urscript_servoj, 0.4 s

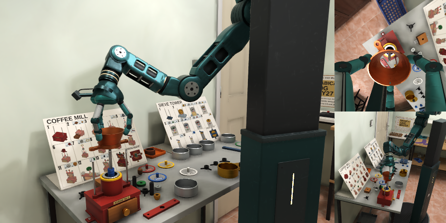R joints -86 36 85 33 -96 134, 58 514 272, 0 0 -100, 79 -61 0, 86, tips 0 -55 152, 43 25 153, -43 25 152. Torso joints 795. Base. Camera -766 576 481, 94 -29 -18, -30 -95 -2
servoj([-1.4980, 0.6364, 1.4872, 0.5721, -1.6748, 2.3466])
rq_move(106)
set_thumb([0.000, -0.055, 0.152])
set_index([0.043, 0.025, 0.153])
set_middle([-0.043, 0.025, 0.152])
set_torso([0.795])
set_base([0.000, 0.000, 0.0000])

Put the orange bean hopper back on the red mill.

servoj([-1.4972, 0.5985, 1.4299, 0.5688, -1.5927, 2.2942])
rq_move(132)
set_thumb([0.000, -0.047, 0.151])
set_index([0.031, 0.018, 0.151])
set_middle([-0.032, 0.019, 0.151])
set_base([0.000, 0.000, -0.0003])
